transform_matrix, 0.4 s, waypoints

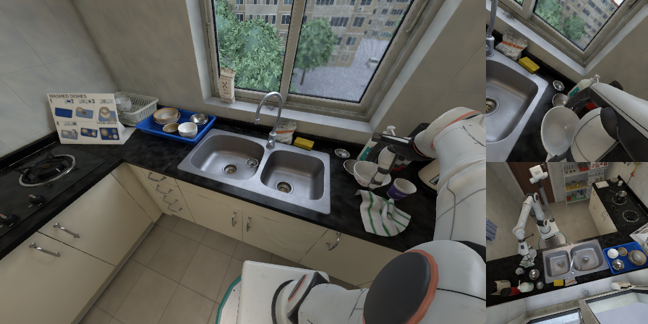R 469 -250 1037, 0 -1 -100, 94 -35 0, 109, tips 21 2 177, 33 133 179, 8 132 178, -14 60 80, -31 60 73. Base. Camera 21 166 1480, 70 9 -71, 13 -99 0
matrix: 0.347 0.938 -0.003 0.469 0.938 -0.347 -0.012 -0.250 -0.013 0.001 -1.000 1.037; gripper: 0.109; thumb: 0.021 0.002 0.177; index: 0.033 0.133 0.179; middle: 0.008 0.132 0.178; ring: -0.014 0.060 0.080; little: -0.031 0.060 0.073
base: 0.000 0.000 0.000

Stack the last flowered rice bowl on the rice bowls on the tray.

matrix: 0.122 0.993 -0.005 0.499 0.993 -0.122 -0.001 -0.099 -0.002 -0.005 -1.000 1.036; gripper: 0.094; thumb: 0.021 0.015 0.178; index: 0.033 0.127 0.179; middle: 0.009 0.124 0.178; ring: -0.015 0.061 0.079
